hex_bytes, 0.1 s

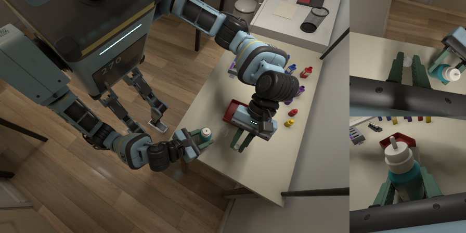R 88 602 216, 83 34 45, 48 0 -88, 45. L 170 512 149, -30 82 -48, -84 0 54, 17. Base. Camera 1442, -5 89 45, 100 6 0

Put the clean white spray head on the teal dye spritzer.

800800800800800800B1783191A7B07C57F9859ECC800800800
